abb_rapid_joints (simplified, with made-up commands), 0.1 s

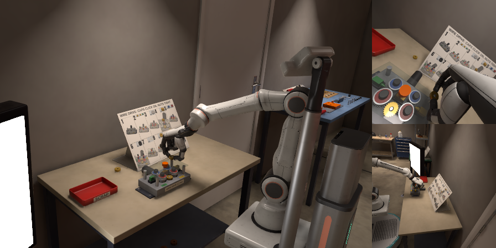R joints -8 -10 125 -25 33 17, 564 66 89, 3 1 -100, 100 -8 3, 9, tips 21 45 154, 25 87 156, 9 63 90, -14 60 80, -31 59 72. Torso joints 355. Base. Camera -326 1218 794, 55 -77 -34, -80 -60 6
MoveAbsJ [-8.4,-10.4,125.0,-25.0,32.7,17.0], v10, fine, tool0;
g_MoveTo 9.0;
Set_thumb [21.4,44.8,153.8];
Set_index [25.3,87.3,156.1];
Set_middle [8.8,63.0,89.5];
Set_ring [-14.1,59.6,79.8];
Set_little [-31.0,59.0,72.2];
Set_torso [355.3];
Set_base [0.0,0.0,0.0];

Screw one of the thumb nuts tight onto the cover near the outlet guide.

MoveAbsJ [-13.2,-9.5,124.2,-43.4,40.3,41.4], v800, fine, tool0;
g_MoveTo 0.0;
Set_thumb [27.0,62.4,146.6];
Set_index [28.4,69.4,147.4];
Set_middle [8.8,62.9,89.6];
Set_ring [-14.5,59.8,79.6];
Set_little [-30.3,58.8,72.1];
